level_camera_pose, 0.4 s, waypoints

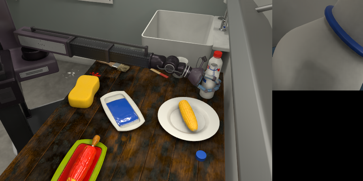R 398 656 849, 91 27 -32, -33 -3 -94, 22, tips 0 -39 146, 5 6 139, -7 9 140. Camera 741, 0 63 78, 100 -1 0
R600664462591527468467497406022t500500500i500500500m500500500

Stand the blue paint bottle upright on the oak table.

R600664462591528469468497405024t500499500i501500500m499500500
